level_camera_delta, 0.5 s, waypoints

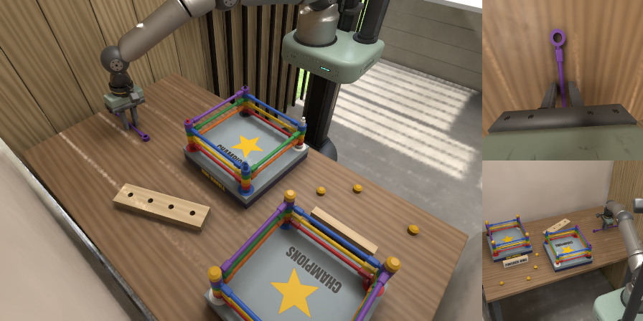R -383 638 746, -8 99 -8, -69 -12 -71, 24. Base. Camera 654, -2 74 67, 100 2 0

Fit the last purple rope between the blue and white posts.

R500500500500500500476 B500500500
